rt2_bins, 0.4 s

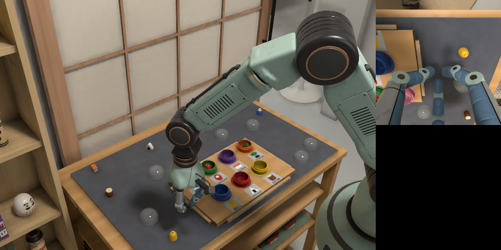R 275 -356 90, -1 -1 -100, 87 -49 0, 15, tips 0 -16 146, 13 8 147, -13 8 146. Base. Camera 727 209 861, -51 -63 -58, -78 63 0

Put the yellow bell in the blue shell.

0 170 142 116 128 128 128 229 128 128 128 128 128 128 128 128 128 128 128 128
